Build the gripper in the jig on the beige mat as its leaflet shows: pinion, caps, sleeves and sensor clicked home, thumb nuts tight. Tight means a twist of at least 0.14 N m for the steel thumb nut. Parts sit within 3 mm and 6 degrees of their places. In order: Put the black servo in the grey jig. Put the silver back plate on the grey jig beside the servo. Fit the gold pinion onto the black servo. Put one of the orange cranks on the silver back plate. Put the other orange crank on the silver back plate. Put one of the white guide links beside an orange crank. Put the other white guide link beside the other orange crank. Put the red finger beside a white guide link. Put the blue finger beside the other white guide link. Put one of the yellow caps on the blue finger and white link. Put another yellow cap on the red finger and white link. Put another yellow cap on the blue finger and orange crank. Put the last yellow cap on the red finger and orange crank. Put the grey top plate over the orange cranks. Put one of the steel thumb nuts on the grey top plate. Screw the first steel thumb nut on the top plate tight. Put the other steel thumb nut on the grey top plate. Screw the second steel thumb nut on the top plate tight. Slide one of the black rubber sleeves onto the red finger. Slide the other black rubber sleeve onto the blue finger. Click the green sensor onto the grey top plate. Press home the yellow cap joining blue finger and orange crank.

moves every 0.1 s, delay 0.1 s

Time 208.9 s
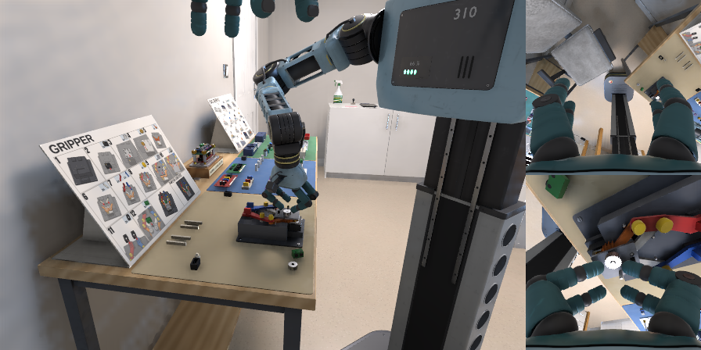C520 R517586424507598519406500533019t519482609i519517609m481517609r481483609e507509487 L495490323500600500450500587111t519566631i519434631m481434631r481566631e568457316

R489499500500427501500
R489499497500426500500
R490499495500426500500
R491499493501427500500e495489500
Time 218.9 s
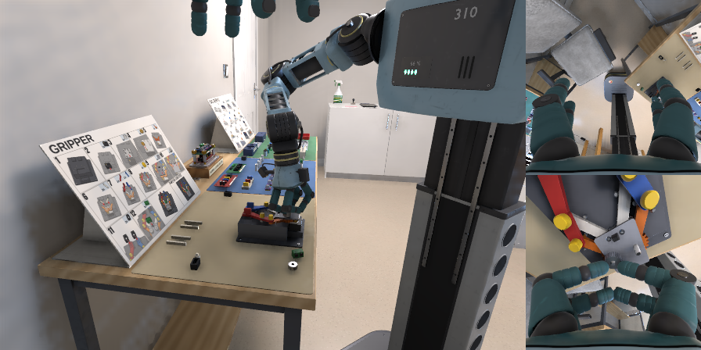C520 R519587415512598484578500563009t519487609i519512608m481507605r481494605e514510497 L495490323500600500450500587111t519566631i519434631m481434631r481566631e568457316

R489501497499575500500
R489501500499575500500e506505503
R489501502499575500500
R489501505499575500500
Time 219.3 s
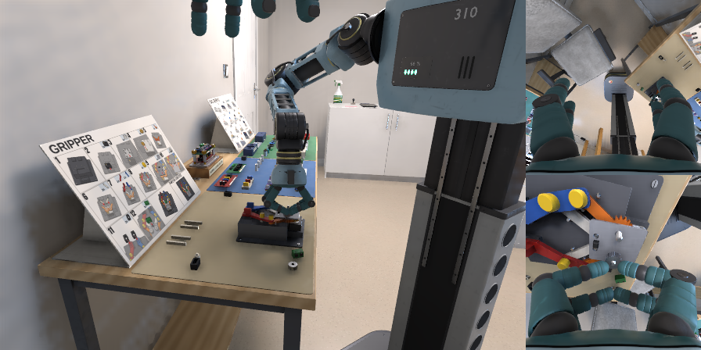C520 R515587414498598480600501492009t519487609i519512608m481507605r481494605e516511498 L495490323500600500450500587111t519566631i519434631m481434631r481566631e568457316

R490501507499575500500
R492501508499568500500
R495501508499557500500
R497500506500539500500t500503499i500496498m500499500r500501500
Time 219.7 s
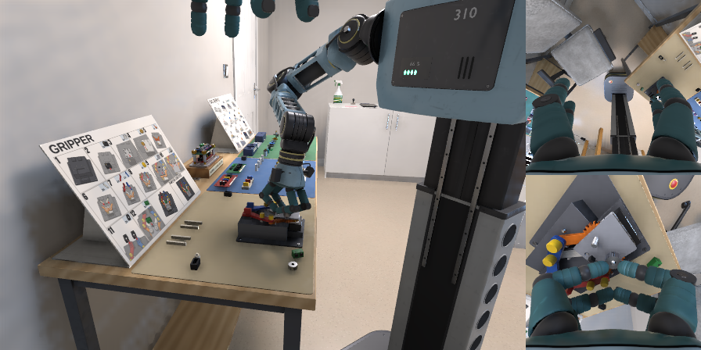C520 R511587416484598487561500421009t519487609i519513609m481507605r481494605e518515498 L495490323500600500450500587111t519566631i519434631m481434631r481566631e568457316

R499500504500522500500t500500501i500500499m500501500r500499500
Rt500498500i500502500m500502500r500498500
Rt500495500i500504500m500504500r500496500
Ri500504500m500504500r500496500
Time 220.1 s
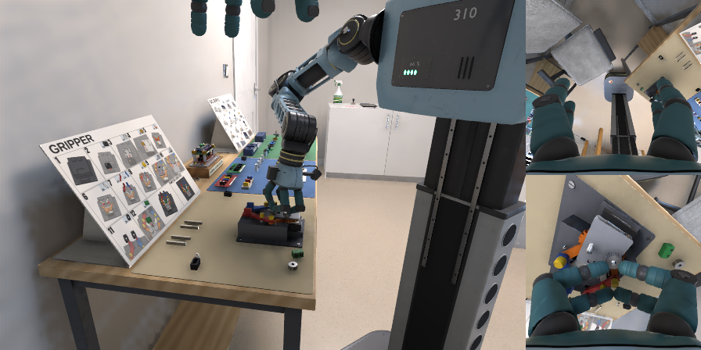C520 R510587417481598492538500408011t519487609i519513608m481508605r481492605e520518497 L495490323500600500450500587111t519566631i519434631m481434631r481566631e568457316

Rt500498500
Rt500499500m500505502r500495502
Rm500505502r500495502
R502499499500494500500m500505503r500495503
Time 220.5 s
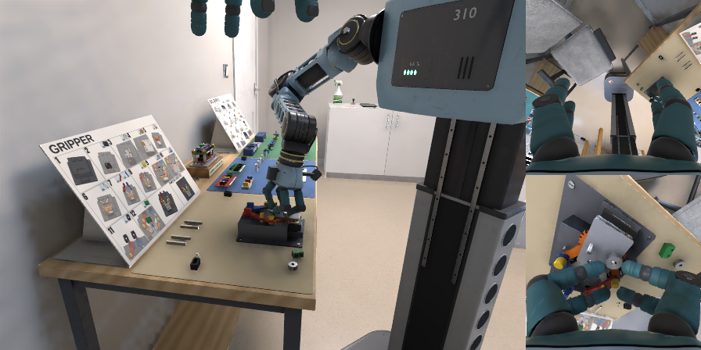C520 R510587417481598492538500408018t519483609i519517609m481514607r481487607e520518497 L495490323500600500450500587111t519566631i519434631m481434631r481566631e568457316

R503498497500482501500r500496502
R505497494500465501500e494488502
R507498492500447500500
R509498492501435500500
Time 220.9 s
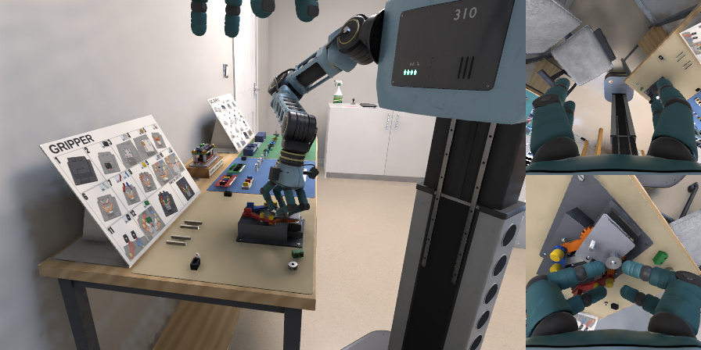C520 R511587416484598486567500425018t519483609i519517609m481517609r481483608e518515497 L495490323500600500450500587111t519566631i519434631m481434631r481566631e568457316

R511499494500429500500
R513499496500428500500
R513499499500427500500
R514500501500427500500
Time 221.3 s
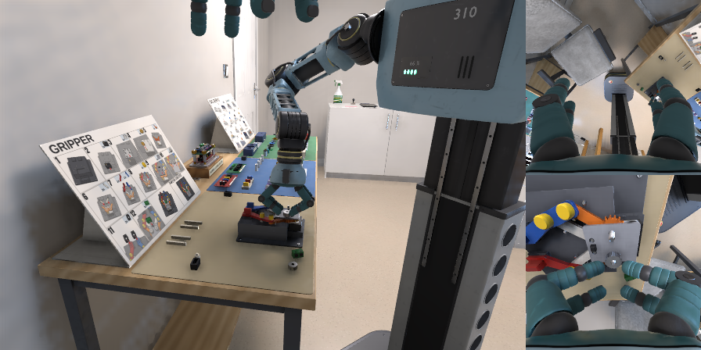C520 R515587414498598480599500489018t519483609i519517609m481517609r481483608e517511498 L495490323500600500450500587111t519566631i519434631m481434631r481566631e568457316

R513499504500427500500
R512500506500427500500
R510499508500426500500
R508500510501426500500e489501487
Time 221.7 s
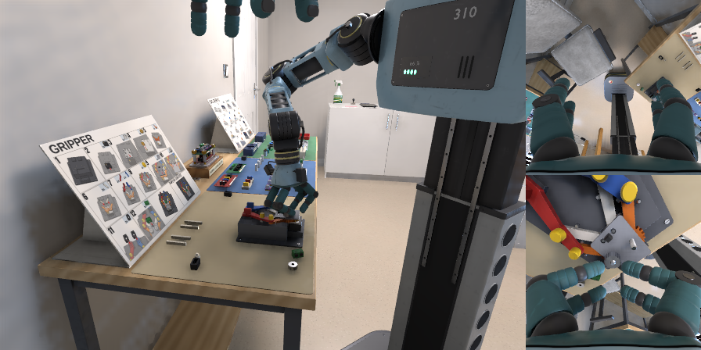C520 R519587416513598485573501568018t519483609i519517609m481517609r481483608e515510497 L495490323500600500450500587111t519566631i519434631m481434631r481566631e568457316

R506499511501426500500e488501485
R503499512501427500500e488501484
R500499512501427500500
R498499511500427500500
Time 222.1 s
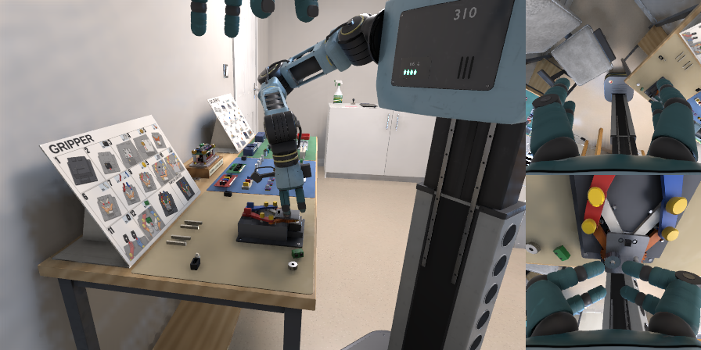C520 R521586420520598501495500600018t519483609i519517609m481517609r481483608e511510493 L495490323500600500450500587111t519566631i519434631m481434631r481566631e568457316

R496500511501427500500
R494500509501427500500
R491499508501427500500
R490499505500427500500
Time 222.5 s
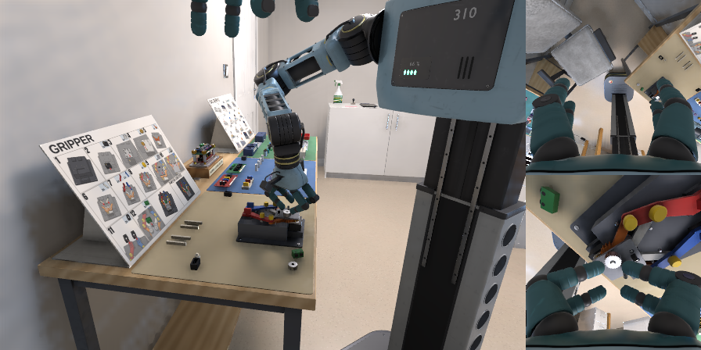C520 R518587424511598517415500553018t519483609i519517609m481517609r481483608e508510488 L495490323500600500450500587111t519566631i519434631m481434631r481566631e568457316

R489499503500427500500
R489499500501427500500
R489499497501427501500
R490499494501427501500e494490497
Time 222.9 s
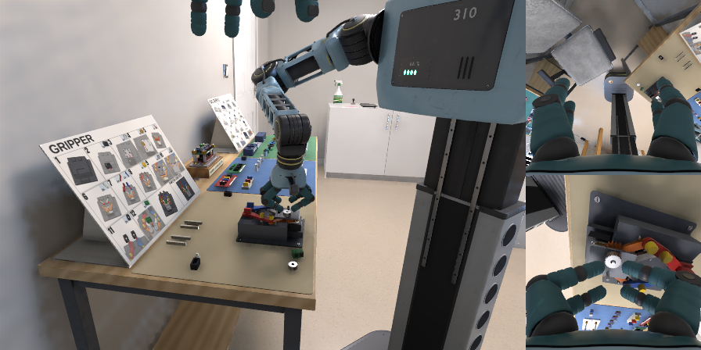C520 R514586425496598520402500480018t519483609i519517609m481517609r481483608e506509486 L495490323500600500450500587111t519566631i519434631m481434631r481566631e568457316

R491499492500427500500
R493500492501433500500t500505500i500496500m500495500r500504500
R495500493501445500500
R498501495500462500500t500505500i500496500r500504500
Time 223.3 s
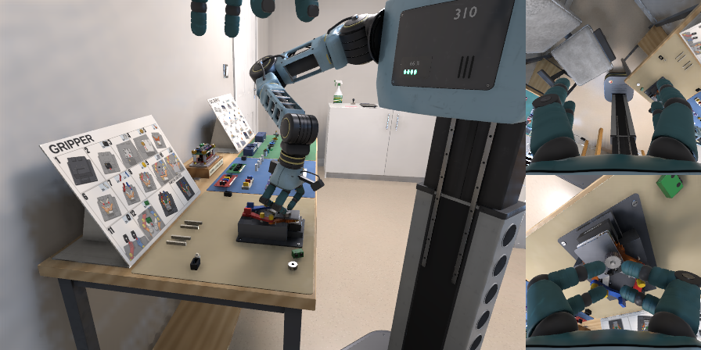C520 R510587422482598511448500414015t519485609i519516609m481515609r481484608e505506486 L495490323500600500450500587111t519566631i519434631m481434631r481566631e568457316

R500501497500479500500t500505500i500496500m500495500r500504500
Rt500505500i500496500m500495500r500504500
Rt500499500i500500501r500504500
Rt500499500m500495501r500504501
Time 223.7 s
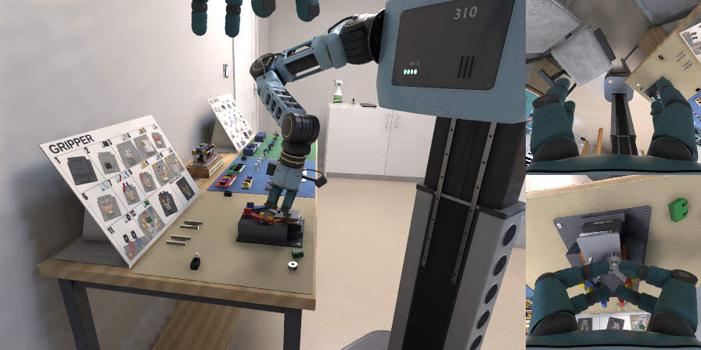C520 R510587421480598506473500404009t519489610i519514610m481509609r481489608e505504487 L495490323500600500450500587111t519566631i519434631m481434631r481566631e568457316

Rt500499499i500500499m500495500r500504500
R501501501500507500500r500504501
R502500503500518500500t500503498i500496497m500497497r500503497
R504500505500534500500t500509494i500487491m500489490r500511490
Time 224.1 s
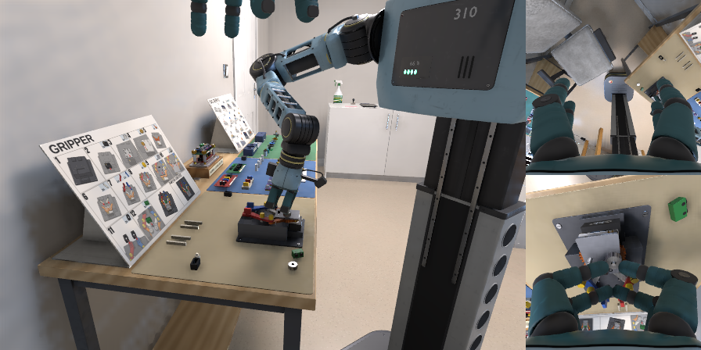C520 R510587421481598507466500406010t519488609i519513609m481505610r481492610e505505487 L495490323500600500450500587111t519566631i519434631m481434631r481566631e568457316

R506500507500550501500t500513489i500480483m500483481r500517482
R508500507500561500500t500515487i500478480m500482480r500518481
R510500507500566500500m500483482
R511500505500568500500r500517484
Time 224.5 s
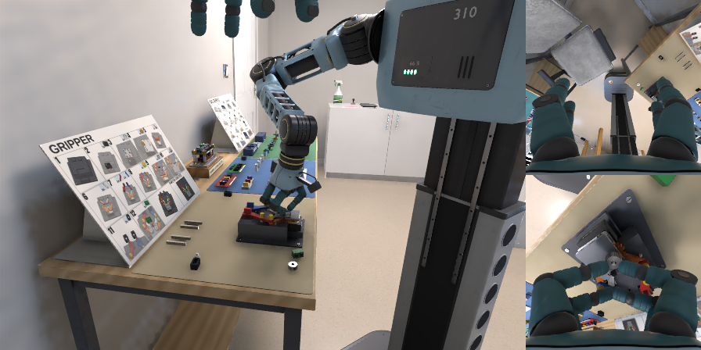C520 R512587424489598517417500445009t519488609i519513609m481504607r481494606e506508486 L495490323500600500450500587111t519566631i519434631m481434631r481566631e568457316

R512500503500568500500
R513500501500568500500
R513500499500568500500
R512500497500568500500
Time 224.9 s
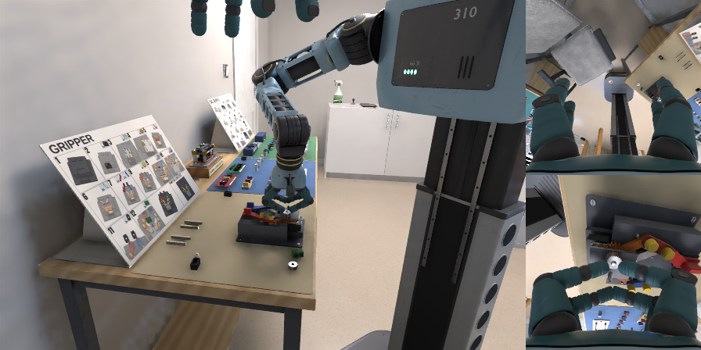C520 R516587425504598520402500521009t519488609i519513609m481504607r481494606e507510487 L495490323500600500450500587111t519566631i519434631m481434631r481566631e568457316

R511500495500568500500
R510500493500568500500e505500508
R509500491500568500500
R506500490500568500500
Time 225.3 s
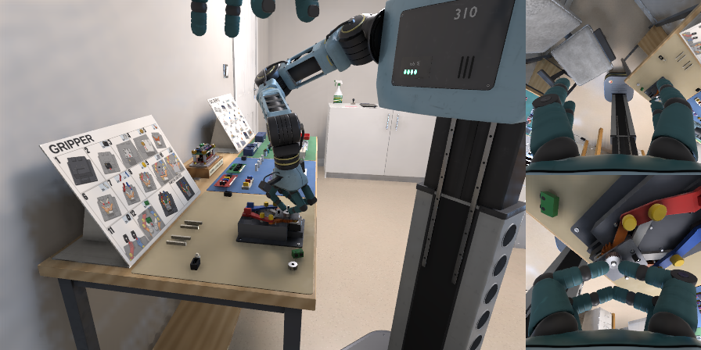C520 R520587422516598512439500579009t519488609i519513609m481504607r481494606e509511489 L495490323500600500450500587111t519566631i519434631m481434631r481566631e568457316

R504500489500568500500
R502500489499568500500
R500500489499568500500
R497500490499569500500
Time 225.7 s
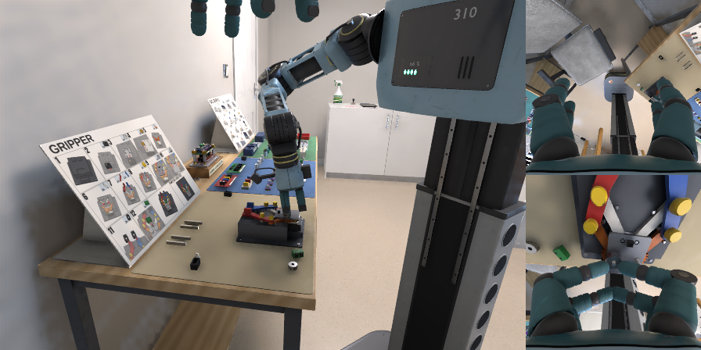C520 R520587418519598495524500597009t519488609i519513609m481504607r481494606e512510494 L495490323500600500450500587111t519566631i519434631m481434631r481566631e568457316

R495500491499569500500
R493500492499568500500
R492501494499568500500
R491500496500568500500e505501505
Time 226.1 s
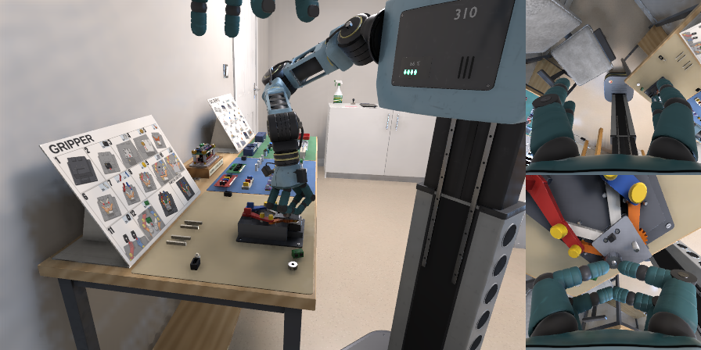C520 R518587415512598483581500558009t519488609i519513609m481504607r481494606e514510497 L495490323500600500450500587111t519566631i519434631m481434631r481566631e568457316

R490500498500569500500
R491500500500563500500
R493500502499552501500
R495500502499536501500
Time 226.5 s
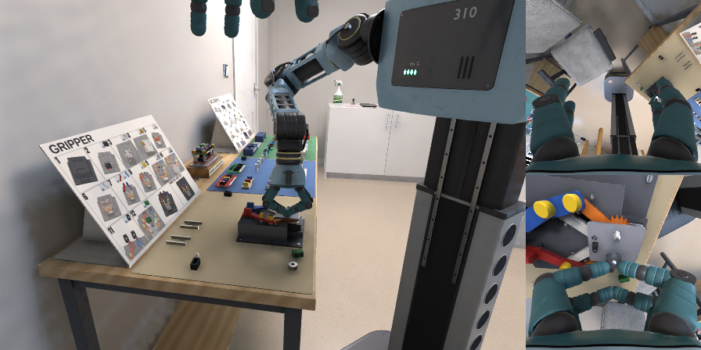C520 R514587414496598480598500478008t519488608i519512608m481504607r481494606e517512498 L495490323500600500450500587111t519566631i519434631m481434631r481566631e568457316

R498500501500520501500
hold
hold
hold
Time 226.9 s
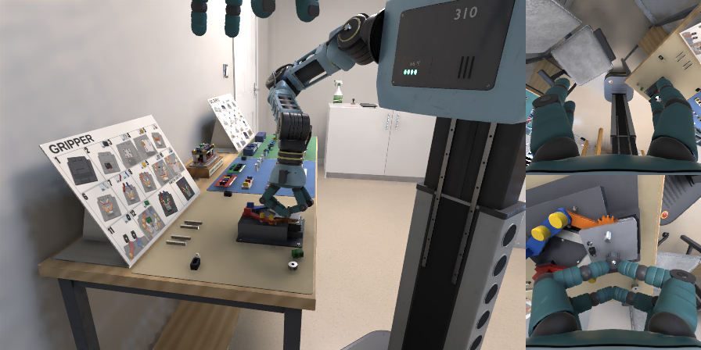C520 R513587414492598481593500463008t519488609i519512609m481504607r481494606e517513498 L495490323500600500450500587111t519566631i519434631m481434631r481566631e568457316

hold
R500500501499509500500
R499500502499516500500
R499501502500516500500
R500501501
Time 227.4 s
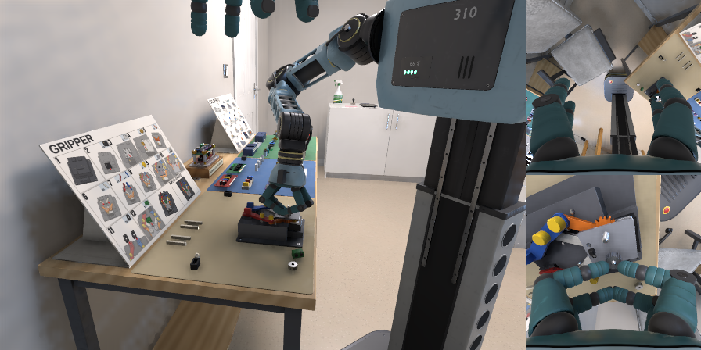C520 R512587414490598482588500452008t519488609i519513609m481504607r481494606e518513498 L495490323500600500450500587111t519566631i519434631m481434631r481566631e568457316

hold
hold
hold
R500501501499509500500
R499501502499516500500
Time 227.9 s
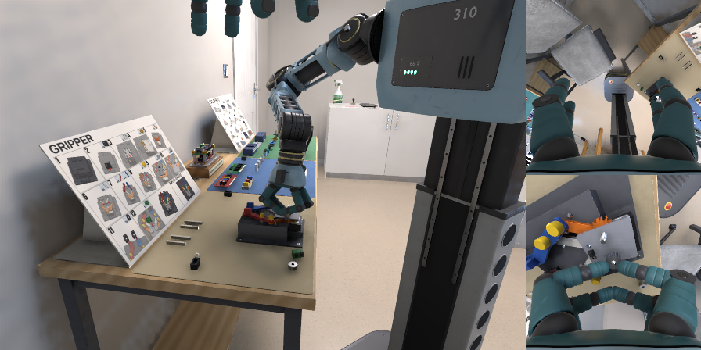C520 R512587414490598483586500450009t519488609i519513609m481504607r481494606e518514498 L495490323500600500450500587111t519566631i519434631m481434631r481566631e568457316

R499501502499516500500
hold
hold
hold
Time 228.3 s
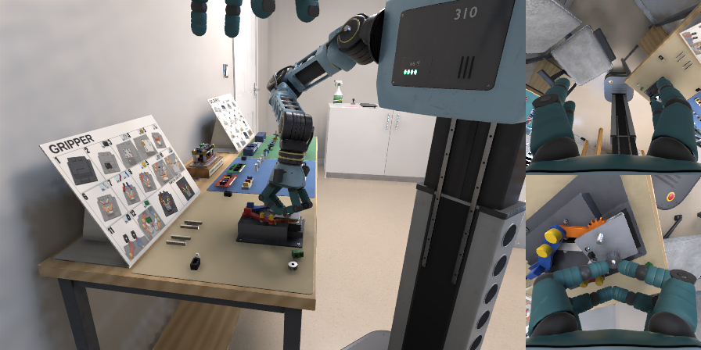C520 R512587415487598484578500438009t519488609i519513609m481504607r481494606e518514498 L495490323500600500450500587111t519566631i519434631m481434631r481566631e568457316

hold
R501500501t500508494i500488491m500490492r500510492
Rt500501500i500499500m500500501r500499500
Rt500498500i500502500m500502500r500498500
Rt500495500i500504500m500504499r500496499
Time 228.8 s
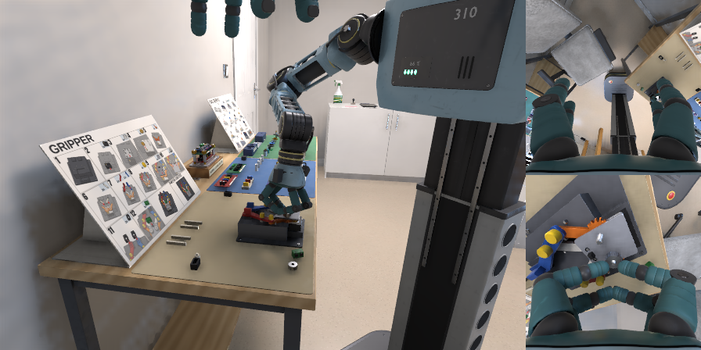C520 R511587415487598484578500437009t519488609i519513609m481505608r481493607e518514498 L495490323500600500450500587111t519566631i519434631m481434631r481566631e568457316

R502500501500501501500t500493500i500506500m500510500r500493500
R501499500t500497500i500506500m500510501r500493501
Ri500501500r500494502
R501498499
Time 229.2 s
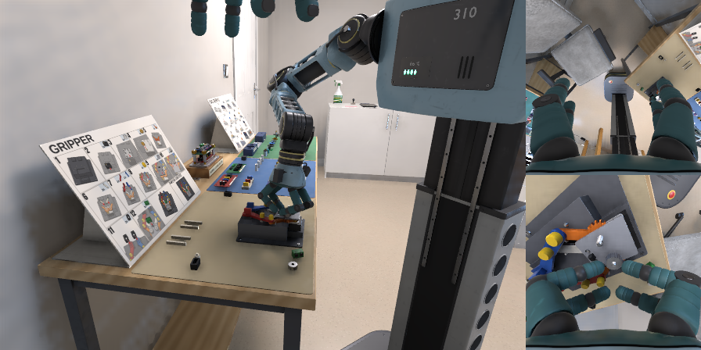C520 R512587415487598484577500437020t519482609i519518609m481512608r481487607e518514498 L495490323500600500450500587111t519566631i519434631m481434631r481566631e568457316

R501494499r500498501
R502489498500498500500t500499500i500501500m500503500r500497500
R503488490500490500500i500501500r500497500
R505490479500480500500
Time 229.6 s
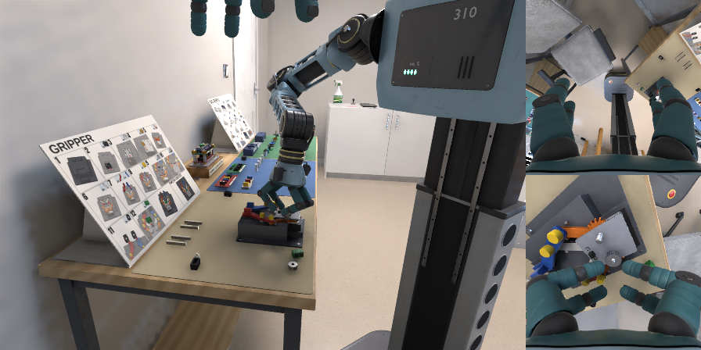C520 R512585415487598484578500438019t519483609i519518609m481517609r481483609e518514498 L495490323500600500450500587111t519566631i519434631m481434631r481566631e568457316

R507494464500467500500e487515473
R509496453500457500500e483519462
R511498446500449500500e481520453
R512499443500445500500e481518447
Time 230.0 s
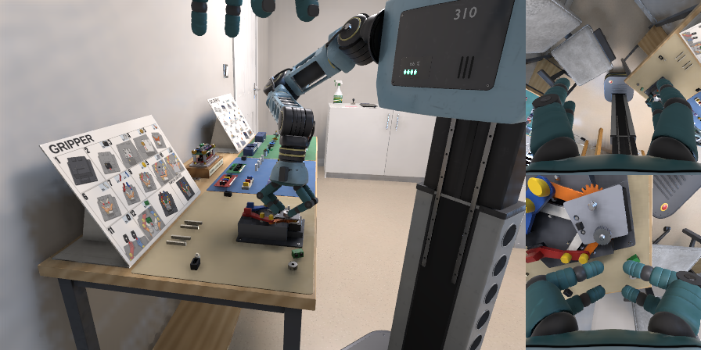C520 R514583403494598480596500472020t519482609i519518609m481518609r481481609e513520487 L495490323500600500450500587111t519566631i519434631m481434631r481566631e568457316

R512502443500445500500
R511506445500449501500
R509518458499463501500
R506528473499477501500
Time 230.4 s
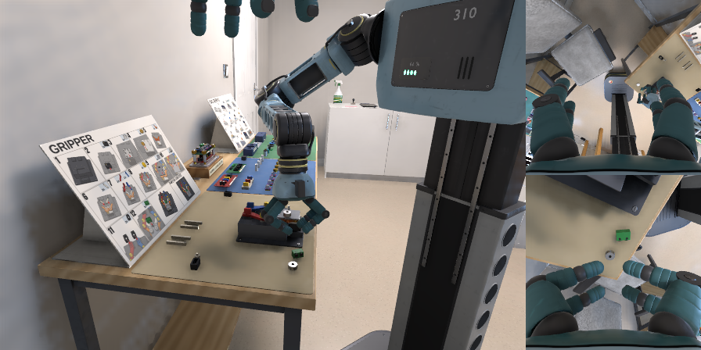C520 R517584386506598481596500527020t519482609i519518609m481518609r481481609e509524472 L495490323500600500450500587111t519566631i519434631m481434631r481566631e568457316

R504530489499489500500
R502524497
R501514501
hold
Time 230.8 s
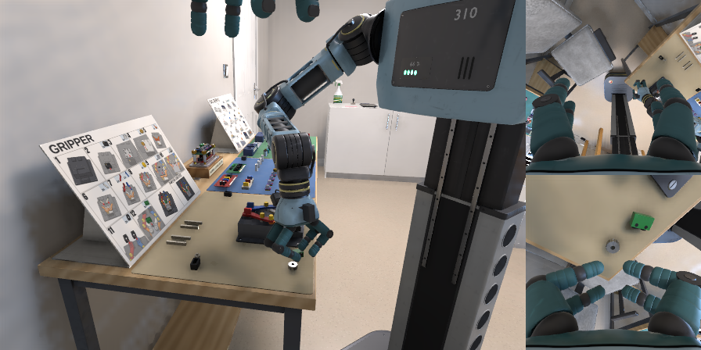C520 R519593379510598482588500547020t519482609i519518609m481518609r481481609e509527464 L495490323500600500450500587111t519566631i519434631m481434631r481566631e568457316

hold
hold
hold
hold
hold
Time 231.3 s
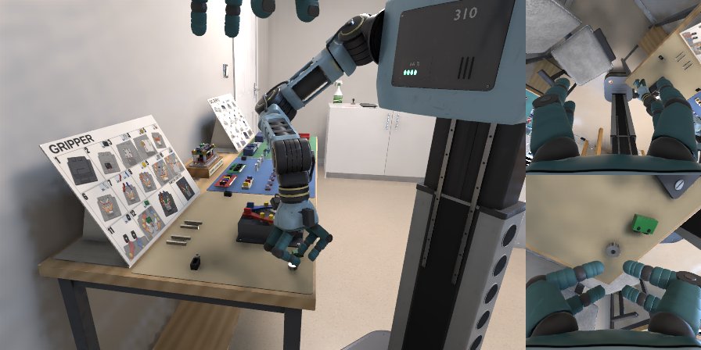C520 R519595379510598481588500547020t519482609i519518609m481518609r481481609e510527464 L495490323500600500450500587111t519566631i519434631m481434631r481566631e568457316

R501502500
R500506500
R500510500
R500513501
R501512501
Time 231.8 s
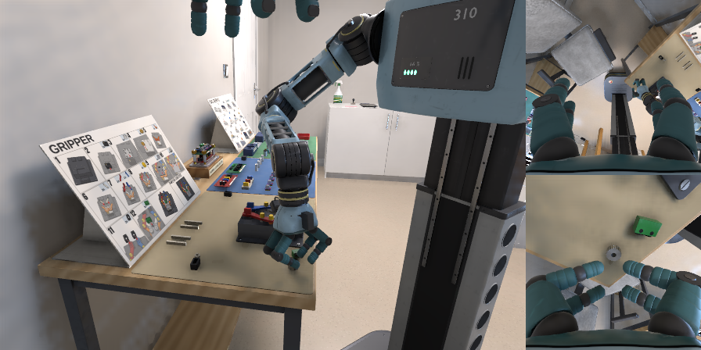C520 R518597379510598481588500547020t519482609i519518609m481518609r481481609e510528464 L495490323500600500450500587111t519566631i519434631m481434631r481566631e568457316

R501510501t500505500i500495500m500495500r500505500
R501506500
Rt500505500i500495500
R500501500t500505500i500495500m500495500r500505500
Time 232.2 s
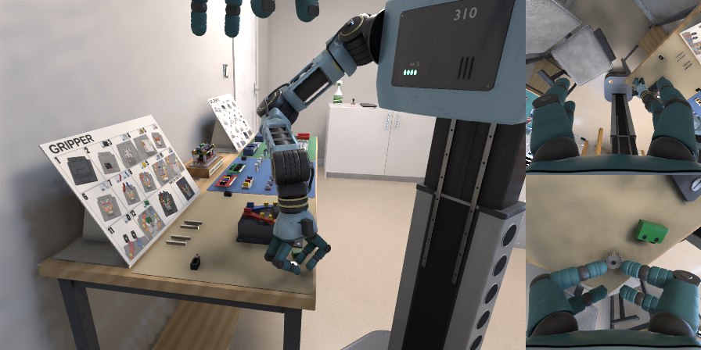C520 R518600379510598481588500547012t519486609i519514609m481514609r481485609e511529464 L495490323500600500450500587111t519566631i519434631m481434631r481566631e568457316

Rt500500501i500501500m500495500r500505500
R500501501t500499500i500501500
Rm500495501r500505501
Rm500495500r500505500
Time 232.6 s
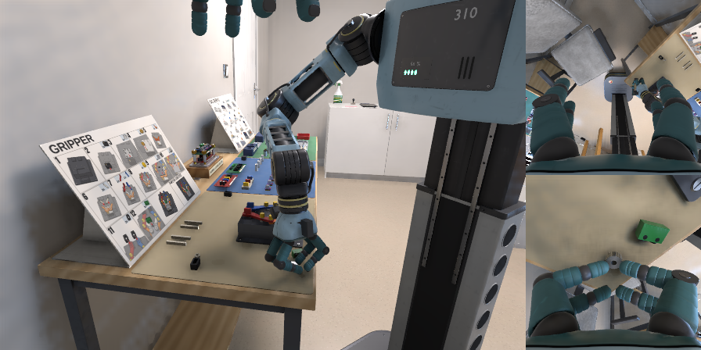C520 R518600379510598481588500547011t519487609i519515609m481510609r481490609e511529463 L495490323500600500450500587111t519566631i519434631m481434631r481566631e568457316

Rm500495500r500505500
Rt500501500i500499500m500499499r500500499
Rt500503498i500496498m500498497r500502497
hold
R501499500i500496498m500497497r500503497
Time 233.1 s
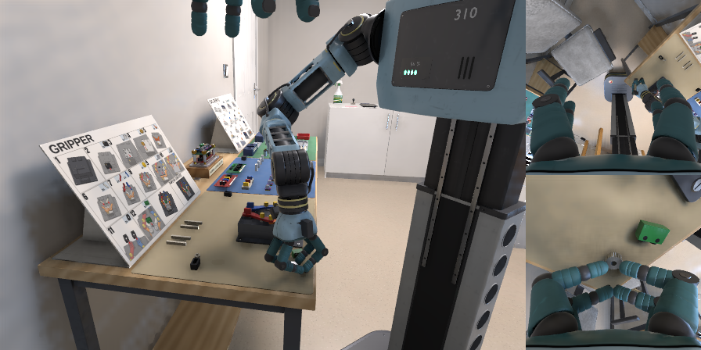C520 R518600379510598481588500547010t519488608i519514608m481506608r481493608e511529464 L495490323500600500450500587111t519566631i519434631m481434631r481566631e568457316

R501495500t500502499i500496498r500503498
R501488500t500503499i500495498m500497498r500504498
R501475501m500496498
R501462502500498500500t500504498i500494497m500495497r500505497
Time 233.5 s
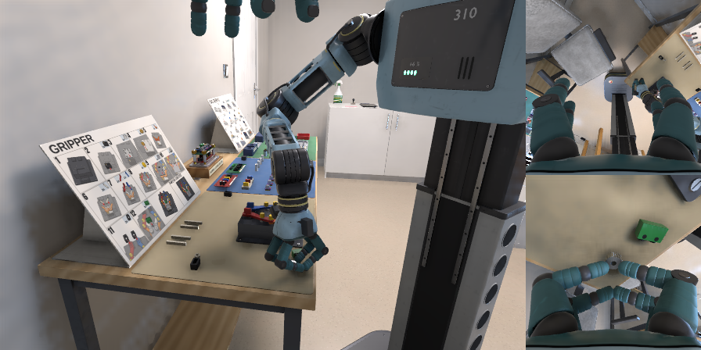C520 R518598379510598481588500547009t519488608i519513608m481506608r481494607e510528464 L495490323500600500450500587111t519566631i519434631m481434631r481566631e568457316

R500453508500488500500
R499451516501474500500
R497462526501457500500
R496477534501445500500
